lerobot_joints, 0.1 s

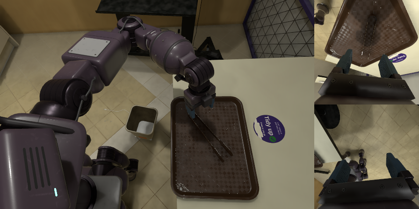R joints -10 138 21 107 125 -57 28, 628 -367 973, 0 1 -100, 0 -100 -1, 94. L joints 47 78 -14 126 83 -86 -8, 581 296 908, 13 -21 -97, 86 50 1, 70. Torso joints 123. Camera 467 -10 1537, -6 46 -89, 100 1 -7
{"right_j1.pos": -10.0, "right_j2.pos": 138.0, "right_j3.pos": 21.2, "right_j4.pos": 106.7, "right_j5.pos": 124.8, "right_j6.pos": -57.3, "right_j7.pos": 28.2, "right_grip.pos": 100, "left_j1.pos": 47.0, "left_j2.pos": 77.8, "left_j3.pos": -14.2, "left_j4.pos": 126.2, "left_j5.pos": 82.9, "left_j6.pos": -86.1, "left_j7.pos": -7.5, "left_grip.pos": 74, "t1.pos": 122.8}

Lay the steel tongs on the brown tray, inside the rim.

{"done": true}
